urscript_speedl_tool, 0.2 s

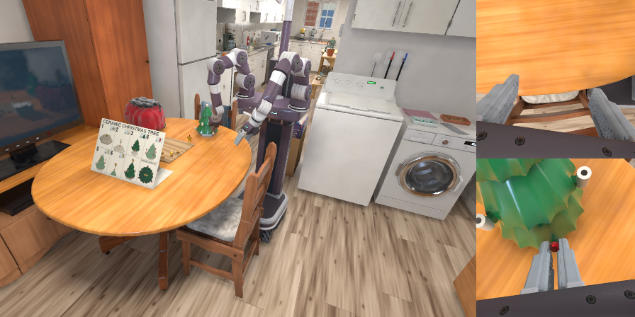R -135 740 1698, -17 83 53, 93 -3 35, 12. L 59 584 1210, -40 90 20, 60 9 79, 94. Base. Camera 822, 3 50 87, 100 -6 0

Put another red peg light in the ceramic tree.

speedl(in_tool([-0.005, 0.000, 0.005, 0.03, 0.02, 0.03]), a=5) # right
rq_move(255) # right
speedl(in_tool([0.000, 0.000, 0.000, 0.00, 0.00, 0.00]), a=5) # left
rq_move(0) # left
set_base([0.000, 0.000, 0.00])
